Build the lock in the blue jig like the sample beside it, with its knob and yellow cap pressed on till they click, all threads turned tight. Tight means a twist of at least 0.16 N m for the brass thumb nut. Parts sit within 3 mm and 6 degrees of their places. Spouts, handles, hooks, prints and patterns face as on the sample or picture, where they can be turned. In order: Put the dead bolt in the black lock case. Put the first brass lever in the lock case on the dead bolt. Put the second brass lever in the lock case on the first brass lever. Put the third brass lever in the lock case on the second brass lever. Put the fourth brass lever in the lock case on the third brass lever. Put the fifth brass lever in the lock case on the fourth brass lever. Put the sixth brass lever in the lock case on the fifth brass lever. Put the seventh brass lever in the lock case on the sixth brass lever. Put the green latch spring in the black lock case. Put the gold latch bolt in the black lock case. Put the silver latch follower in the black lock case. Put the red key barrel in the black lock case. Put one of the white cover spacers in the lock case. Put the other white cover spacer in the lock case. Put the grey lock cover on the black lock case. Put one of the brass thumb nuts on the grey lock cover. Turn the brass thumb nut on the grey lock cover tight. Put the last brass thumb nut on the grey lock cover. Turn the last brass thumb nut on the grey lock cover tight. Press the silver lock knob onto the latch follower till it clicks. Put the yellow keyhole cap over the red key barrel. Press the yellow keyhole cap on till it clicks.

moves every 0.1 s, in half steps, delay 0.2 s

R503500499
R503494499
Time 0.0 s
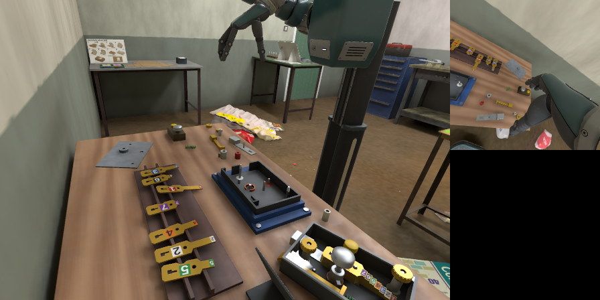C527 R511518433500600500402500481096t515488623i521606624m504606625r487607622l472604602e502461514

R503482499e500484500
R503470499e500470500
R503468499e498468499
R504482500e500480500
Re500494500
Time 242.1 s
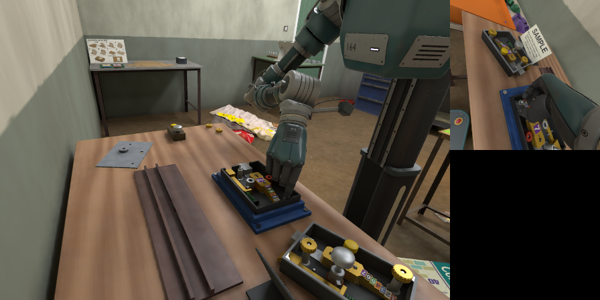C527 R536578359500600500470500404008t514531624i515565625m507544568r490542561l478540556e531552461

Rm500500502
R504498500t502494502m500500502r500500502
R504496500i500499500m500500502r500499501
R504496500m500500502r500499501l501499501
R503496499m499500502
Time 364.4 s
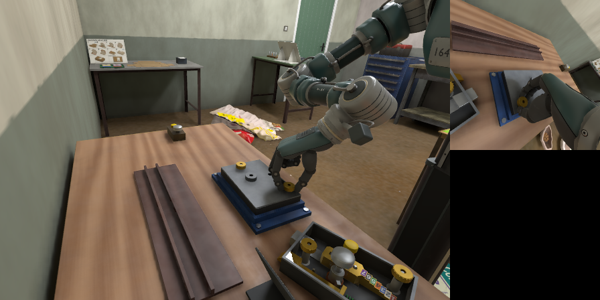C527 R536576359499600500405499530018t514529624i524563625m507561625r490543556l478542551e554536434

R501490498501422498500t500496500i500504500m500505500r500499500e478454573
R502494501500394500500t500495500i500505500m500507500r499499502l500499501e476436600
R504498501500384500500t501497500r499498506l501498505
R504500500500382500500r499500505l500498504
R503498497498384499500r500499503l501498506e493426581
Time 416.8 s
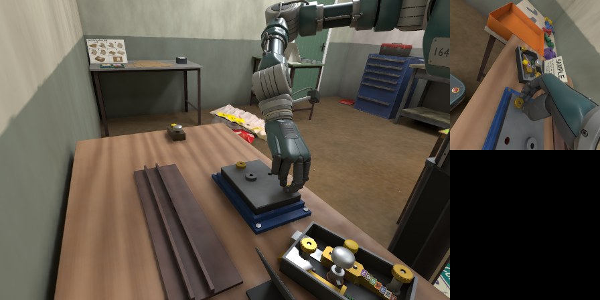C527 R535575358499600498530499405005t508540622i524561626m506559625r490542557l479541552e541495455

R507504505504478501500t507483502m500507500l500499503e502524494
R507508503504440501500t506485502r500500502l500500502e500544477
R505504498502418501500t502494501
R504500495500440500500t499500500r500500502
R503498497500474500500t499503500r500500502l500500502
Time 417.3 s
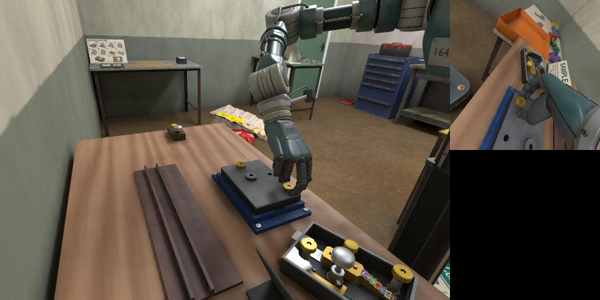C527 R536575359498600500546501411032t516523624i524570626m506570625r490541563l479539557e541499453

hold
hold
R503500499
hold
hold
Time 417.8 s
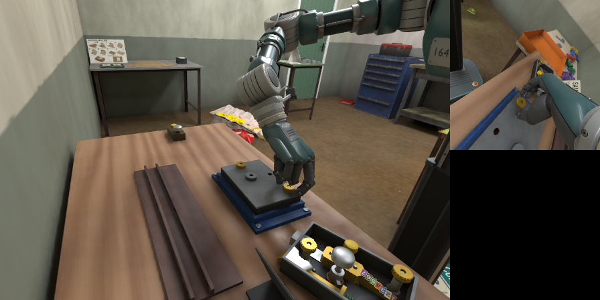C527 R536575359499600499568500427031t515523625i524570626m506570625r490541566l478539560e540502448

hold
R503500499t500501500i500498500
R503502499t500506500i500493500m500495500
R503504499500498500500
Rt499505500i499493500
Rt499505500m500495500
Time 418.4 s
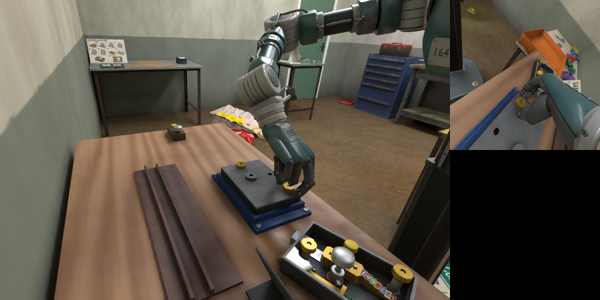C527 R536575358499600500568501427029t516525625i524568626m506569625r490541566l478539560e540502448

Rt500505499i499496499m500499500
R503500499500506500500t501514496i499492497m500495498r500500498l500500498
R503500499500538500500t502522492i498488496m500493496r500500497l501500497
R503500499500574500500t502521493e507472543
R503500499500586500500t503521493i498488496r500500497l501501497e502450539
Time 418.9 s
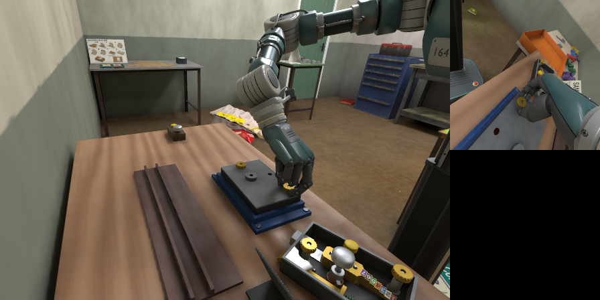C527 R536576359499600500568500426019t515529625i524563626m506563625r490541566l478539559e540502448

R501498496500576500500t505514496i498491497m500496499r500500497
R501498496500566500500t509515495i498490496m499494498l501501498e499466513
R503500497500560500500t511517494i498489496m499493497r500500497l500500498e508502523
R507500498498562499500t511518494i498489496l500500498e523554535
R507498498500570500500t512518494m500495498r500501497l500500498e538600540
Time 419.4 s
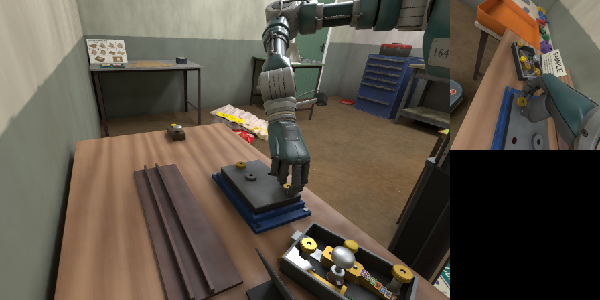C527 R536576358499600500513501401014t509532623i524561625m506562624r490541561l479540555e541493455

R507498498500578500500t514518494i497489496l500501498e542610529
R503498499500572500500t516517494r500501498
R501498498500544500500t519516495i497490497
Rt519515495r499501499l500501499
Rt517514496i497488496m500500501r499501499
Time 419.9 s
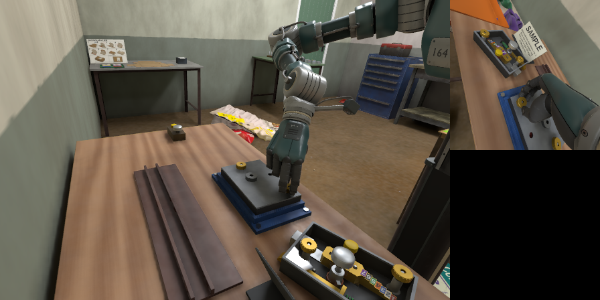C527 R536576359499600499457499410011t506534622i525561625m506560623r490541557l479541552e548511462

Rt515512496i497488496m500501500
Rt512510497i497490496r500501499
Rt505504499i499496499m500500499
Rt501500500i501500500r500500501
Rt501499500i501502500r500499501
Rt502499500i500502500m500502500
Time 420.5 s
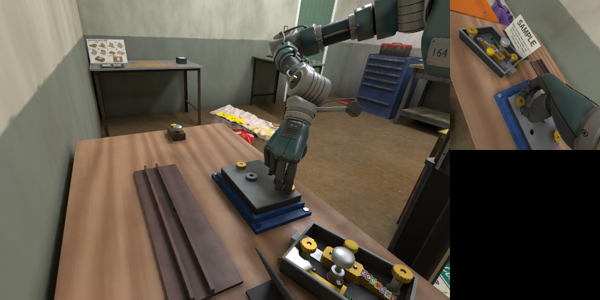C527 R535576359499600500451499413011t509534623i524562625m506558622r490543556l478542551e549513462

Rt503498500i500503500m500503500
Rt504496500i500505500m500505500l500500501
Rt507492501i500507500m500511502r500498503l500499501
Rt508491502m500510503r500499506l501498505
Ri499503500m500507503r500499506l500499503
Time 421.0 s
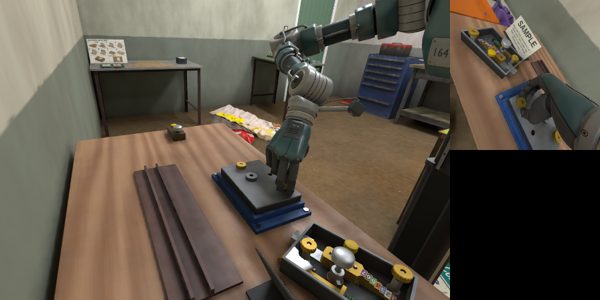C527 R536576359499600499451499413017t507530623i525565626m506560622r490542557l478542551e548513462

Rt502498501l500499503
Rr500500502l500500502
Rr500500502
Rr500500502
Rr500500502l500500502
hold
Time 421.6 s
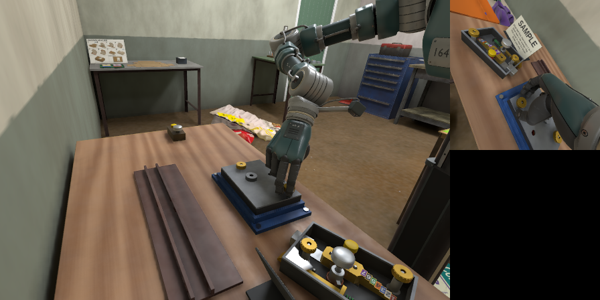C527 R536576358499600500451500413034t515522625i524571625m506571625r490540564l478540557e549513462

R503492499t500496500i500504500m500504500
R503474499t500495500i500505500m500505500l501500501
R499460504500502500500t500496500
R487462517500508500500
R473472532500514500500l500499501
R454480553500520500500
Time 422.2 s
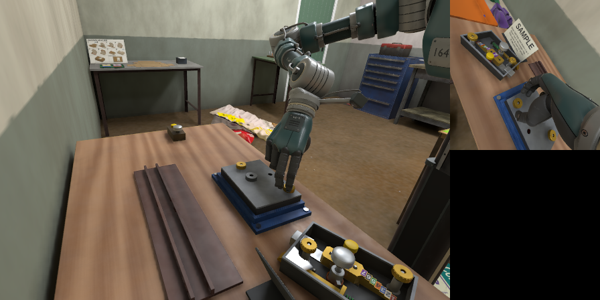C527 R535571359500600500450499413042t515518625i524576625m506575625r490540566l479540559e548511463

R439484569500524500500
R430486580500528500500
R427486583502532501500e527476551
R427488583502532501500e525472546
R425490583500532500500
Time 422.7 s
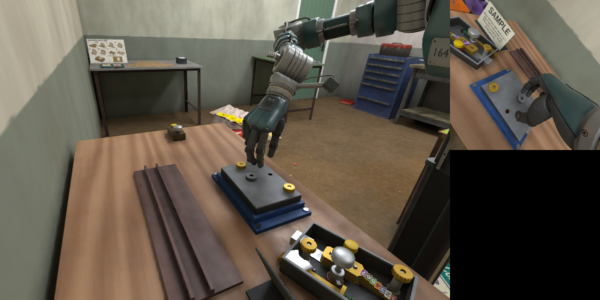C527 R521566375500600499434499425043t515518625i524576625m506576625r490540566l479539560e553506474

R425492583499532502500
R426492585500532500500
R426494585502530501500
R425496583502530501500
R425498583501532503500e511488515
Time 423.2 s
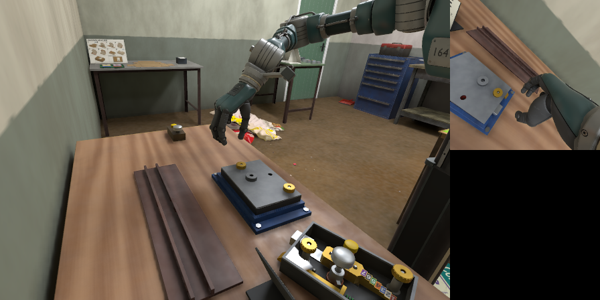C527 R502564397500600499416500446043t515518625i524576625m506576625r490540566l479539560e559501483

R427500583500532500500
R426502585500532500500
R425504583500532500500
R427506583502532501500
R427508583501532503500
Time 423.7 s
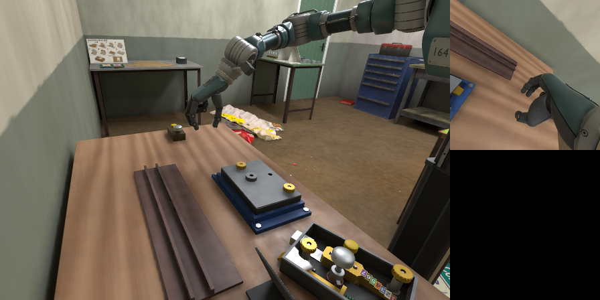C527 R483564418500600499404500471043t515518625i524576625m506576625r490540566l479539560e562499487

R427508583501532503500e486498486
R431510579502530501500
R437506568502526501500
R451514554502520501500
R471524536499514502500
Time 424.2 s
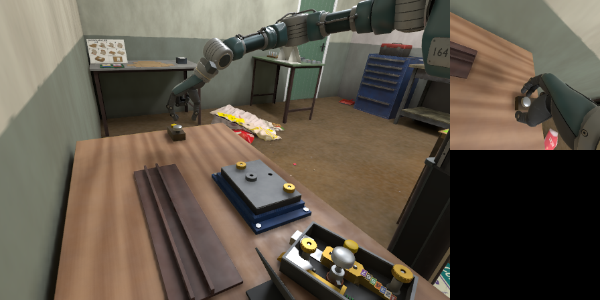C527 R464567439500600500400500498043t515518625i524576625m506576625r490540566l479539560e559499484

R487532517499508502500
R498528506
R503518499
R503508497
hold
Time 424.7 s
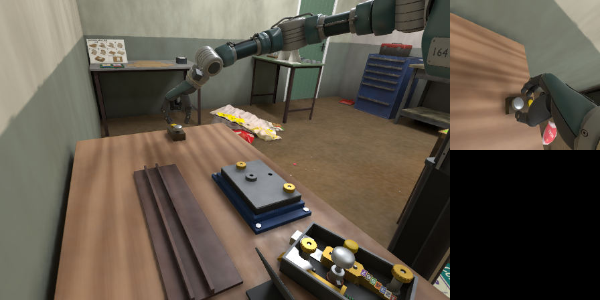C527 R458573446500600499400500507043t515518625i524576625m506576625r490540566l479539560e556502480

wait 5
R503496497
hold
hold
hold
R503512499502500501500
R501524498
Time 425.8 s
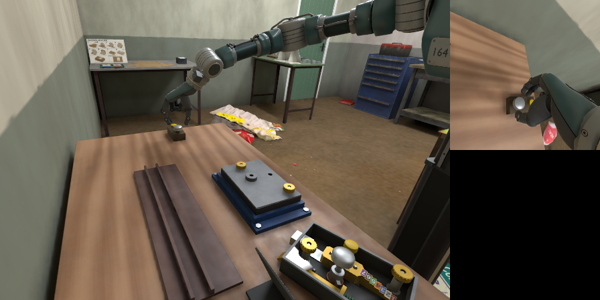C527 R458574446499600500400499506043t515518625i524576625m506576625r490540566l479539560e556503480

R501528498
R501518498
R503508499
hold
hold
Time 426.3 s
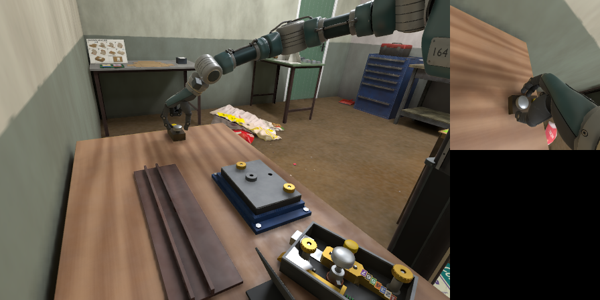C527 R458579446499600500400499506043t515518625i524576625m506576625r490540566l479539560e556505478

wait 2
R503498497t500506500i500495500m500495500
hold
Ri500495500m500495500
Rt500505500i500494500m500495500
Rt500504500i500495500m500495500
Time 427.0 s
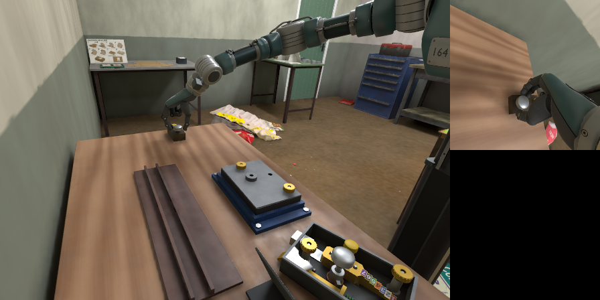C527 R458579446499600500400499506034t515523625i524572625m506572625r490540566l479539560e556505478

Rt500505500i500494500m501495500
Rt500500499i500494500m501495500
Rt500507498i499497499m500497499
Rt502519494i499492497m499492496r500500498l501501498
Rt503530489i498488495m499488494r500500497
